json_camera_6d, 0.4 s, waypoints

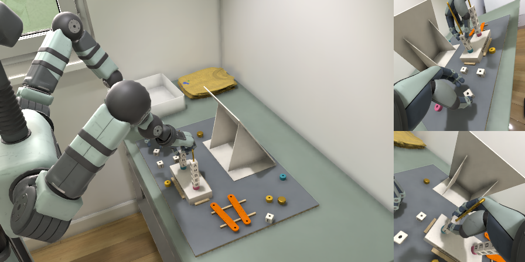R -47 66 1225, -3 64 77, 93 -26 25, 16, tips 13 24 105, 20 52 105, 5 54 105, -8 35 50. L -146 48 1352, 1 95 31, -98 -6 20, 33, tips 12 -16 104, 20 -62 105, 5 -62 106, -9 -34 55. Base. Camera 1629, -7 -81 -58
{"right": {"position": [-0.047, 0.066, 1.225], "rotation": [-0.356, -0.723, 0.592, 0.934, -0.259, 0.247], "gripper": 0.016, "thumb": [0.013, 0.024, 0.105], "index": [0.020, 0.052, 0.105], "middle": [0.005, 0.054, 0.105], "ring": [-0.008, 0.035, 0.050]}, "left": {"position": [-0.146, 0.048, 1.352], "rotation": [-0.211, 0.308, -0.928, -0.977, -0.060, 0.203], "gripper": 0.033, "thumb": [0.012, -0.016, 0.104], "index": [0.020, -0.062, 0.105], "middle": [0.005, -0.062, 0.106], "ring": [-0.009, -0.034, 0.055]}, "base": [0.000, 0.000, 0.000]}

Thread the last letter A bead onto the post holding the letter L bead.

{"right": {"position": [-0.046, 0.067, 1.225], "rotation": [-0.356, -0.723, 0.592, 0.934, -0.258, 0.246], "gripper": 0.018, "thumb": [0.013, 0.023, 0.104], "index": [0.020, 0.053, 0.105], "middle": [0.005, 0.054, 0.105], "ring": [-0.008, 0.035, 0.051]}, "left": {"position": [-0.146, 0.048, 1.352], "rotation": [-0.211, 0.308, -0.928, -0.977, -0.060, 0.203], "gripper": 0.034, "thumb": [0.012, -0.017, 0.104], "index": [0.020, -0.063, 0.105], "middle": [0.005, -0.062, 0.106], "ring": [-0.009, -0.034, 0.056]}, "base": [0.000, 0.000, 0.000]}
